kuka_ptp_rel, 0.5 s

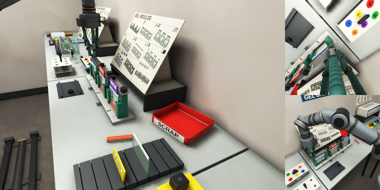R joints -13 -23 53 56 -24 84 -168, 605 315 138, 0 0 -100, 1 100 0, 28. Torso joints 751. Base. Camera 410 -656 399, 40 79 -47, 90 -44 2

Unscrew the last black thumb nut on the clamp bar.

PTP_REL {A1 -1.19, A2 1.42, A3 -0.58, A4 1.10, A5 0.16, A6 -0.69, A7 25.03}
GRIP(30.0)
